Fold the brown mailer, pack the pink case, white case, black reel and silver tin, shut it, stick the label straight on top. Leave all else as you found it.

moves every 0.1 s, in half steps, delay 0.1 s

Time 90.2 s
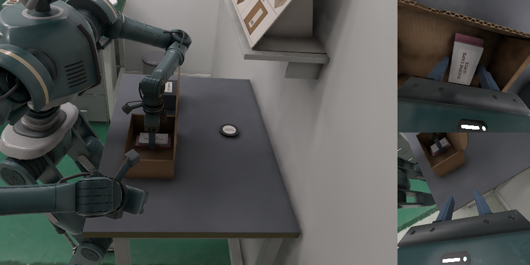C539 R475657382519574564596500471046e391609336 L477693475500600500497500600068e492634549

L478444499
L456410500
L447400517
L452412540502500502500
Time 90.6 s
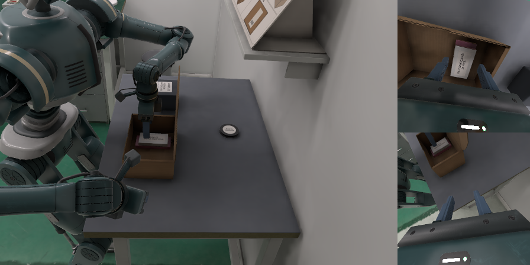C539 R475657382519574564596500471046e391609336 L471679475500600499497501600068e494630547

L468446578508498508500
L483478607513498515529
L492496623515500527500
L494500624514500533500
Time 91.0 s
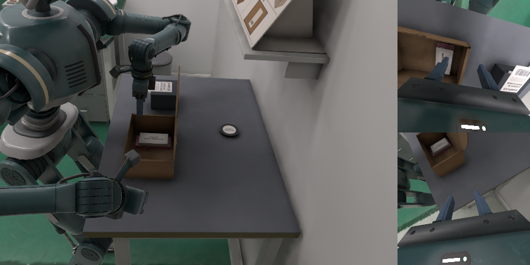C539 R475657382519574564596500471046e391609336 L465669490495600504496496600068e491623558

L500502624503500530500
L514502619493498520500
L545500604488498497500
L576500582487498475500
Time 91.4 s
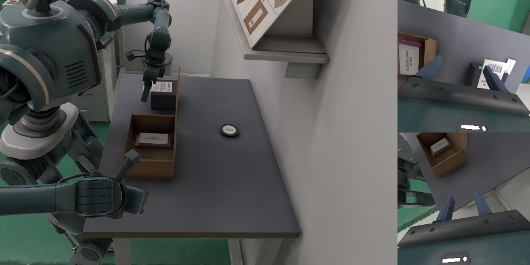C539 R475657382519574564596500471046e391609336 L466669518476597505497494600097e469618587

L603498557492500464500
L616498536498500466500
L623498524501500478500
L625500518e541504480
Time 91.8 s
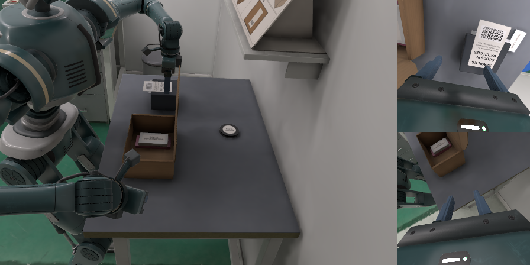C539 R475657382519574564596500471046e391609336 L488669530498600500496500600097e454613597

L624502506
L622506490
L615514466
L607520445
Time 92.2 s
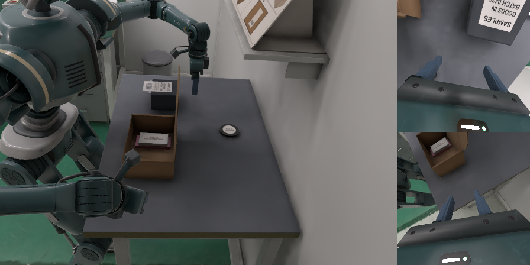C539 R475657382519574564596500471046e391609336 L514669530500600500496500600097e465615590

L595526425
L586530412
L579532404
L576532406
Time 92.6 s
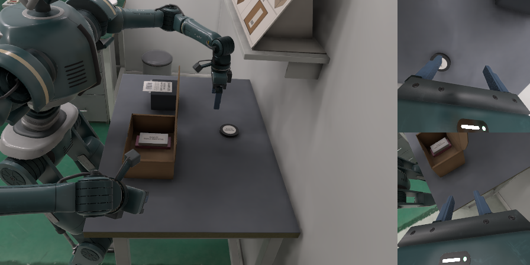C539 R475657382519575564596500471046e391609336 L533675515499600500496500600097e482620574

L564532419
L547530438
L524520463
hold
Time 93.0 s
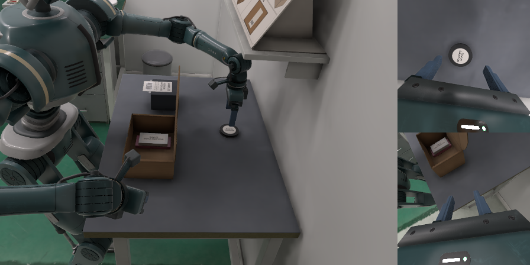C539 R475657382519575564596500471046e391609336 L545681501499600500496500600097e492623555

hold
hold
hold
hold
L500500498
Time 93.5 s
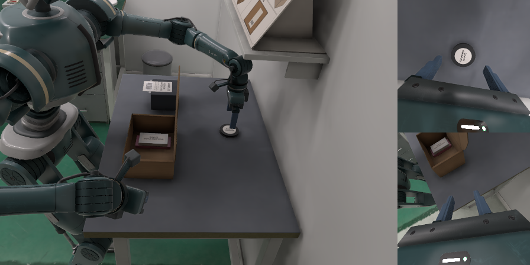C539 R475657382519574564596500471046e391609336 L546681500500600500496500600097e493624553

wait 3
L502530498500500500497
L502560496
L500566496500502500497
L500552498
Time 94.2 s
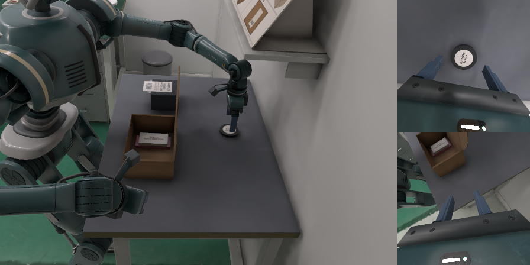C539 R475657382519574564596500471046e391609336 L546688500500600500496500600094e493626552

L500534500
L500524500500498500497
hold
L500504500500500500497
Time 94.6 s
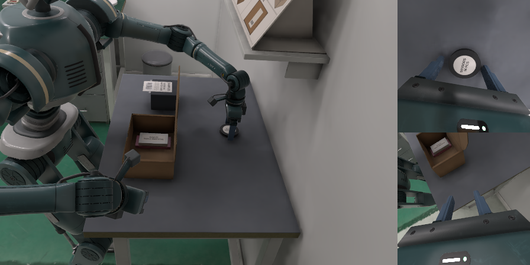C539 R475657382519574564596500471046e391609336 L546696499500600500496500600089e492630551

hold
L500500500500500500497
hold
L500500500500500500497
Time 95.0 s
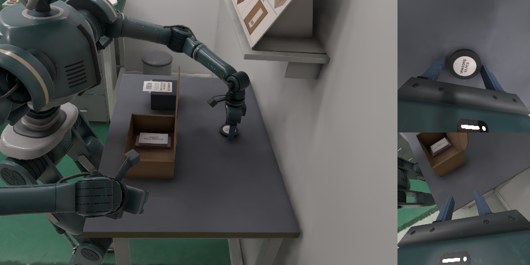C539 R475657382519574564596500471046e391609336 L546696499500600500496500600083e492630551

hold
L500500500500500500497
hold
L500500500500500500497
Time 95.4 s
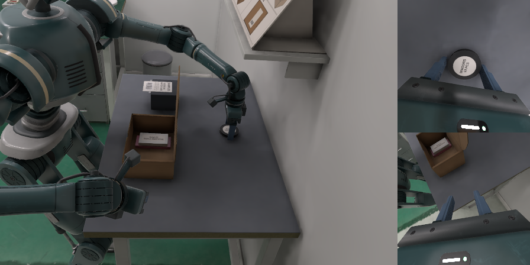C539 R475657382519574564596500471046e391609336 L546696499500600500496500600077e492630551

hold
L500500498500500500497
hold
hold
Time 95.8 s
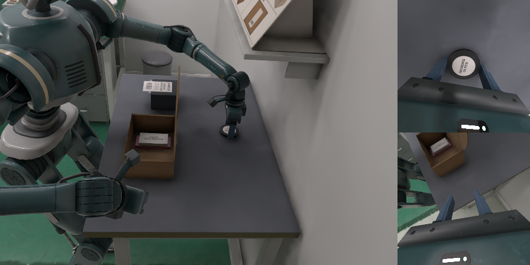C539 R475657382519574564596500471046e391609336 L546696499500600500496500600072e492630551

L500500500500500500497
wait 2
L496448506
L487400517
L466394544
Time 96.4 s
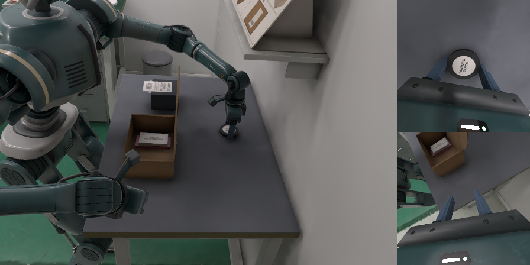C539 R475657382519574564596500471046e391609336 L546693499500600500496500600072e492629552

L439426571
L426450590
L418462594
L412468592
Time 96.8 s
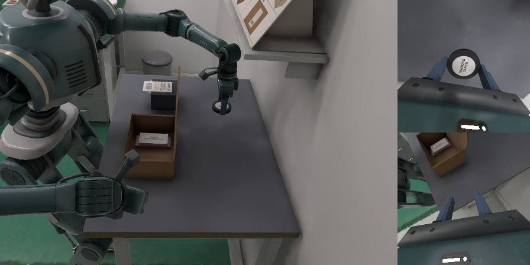C539 R475657382519574564596500471046e391609336 L535676512501600500496500600072e485621569

L406472585
L393478565
L380484544
L373492516
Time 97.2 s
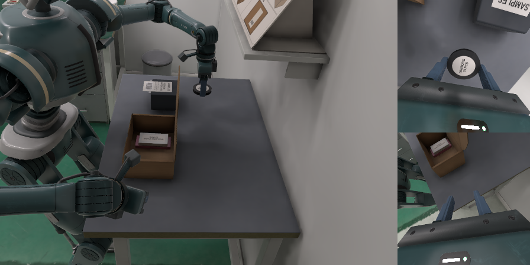C539 R475657382519574564596500471046e391609336 L518670528501600500496500600072e468617588

L370498494500500504500
L369502482500500510500
L371502476501500518500
L378502460504500534500e525504487
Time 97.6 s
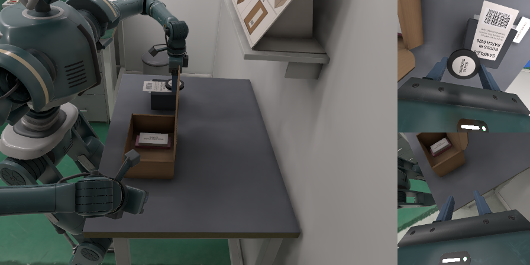C539 R475657382519574564596500471046e391609336 L488668529499600500496500600072e455613596

L391502439508500542500e574518458
L428502409513500525500
L461502388512502501500
L490500374503502478500
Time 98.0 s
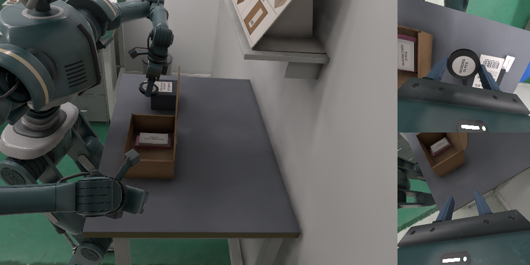C539 R475657382519575564596500471046e391609336 L468669520478597504497495600072e468617588

L508500371492500466500
L516500369487500471500
L520508375485500481500
L529540402e528520419
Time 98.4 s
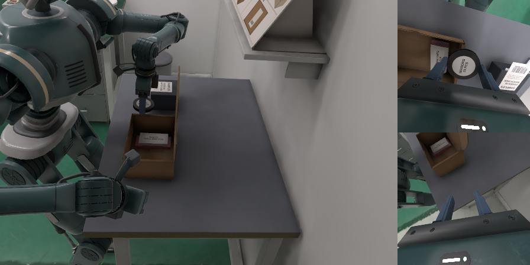C539 R475657382519575564596500471046e391609336 L467669490496600504497496600072e491623559

L537574436e506534458
L537582470e494536490
L530574491
L522554501
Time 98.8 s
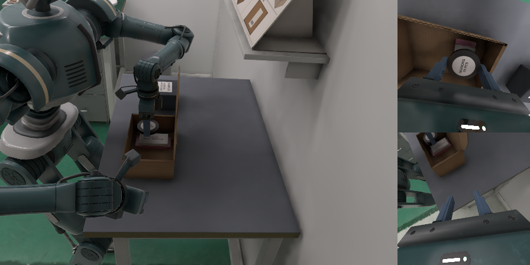C539 R475657382519574564596500471046e391609336 L473681475499600501497499600072e494629547

L514536503498500498513
L506518502
hold
L502500500
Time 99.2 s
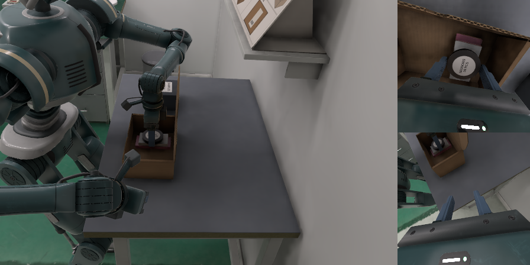C539 R475657382519574564596500471046e391609336 L477689475500600500497500600080e492633549

hold
hold
hold
L500492500
L498478500
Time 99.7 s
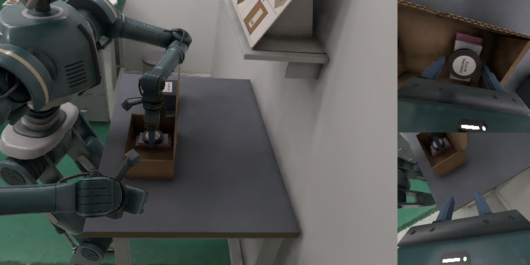C539 R475657382519574564596500471046e391609336 L477689475500600500497500600085e492633549

L494440500
L488406507
L484408537
L484432573502500502509
